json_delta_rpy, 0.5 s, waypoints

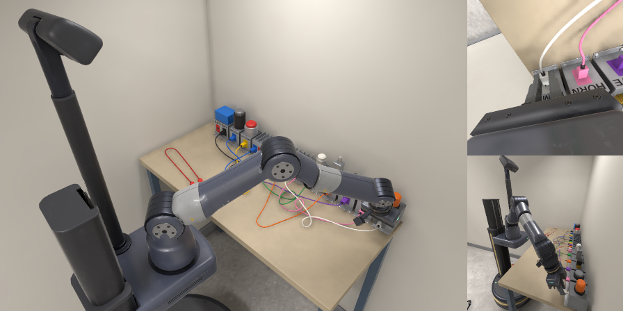R 650 -374 52, 42 1 -91, -4 100 -1, 17. Base. Camera -222 -645 939, 52 61 -60, 75 -66 -3

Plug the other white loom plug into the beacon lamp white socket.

{"arm": {"position": {"x": 15.5, "y": 1.6, "z": 0.8}, "rotation": {"roll": 0.5, "pitch": 0.3, "yaw": 0.6}, "grip": 0.00}}
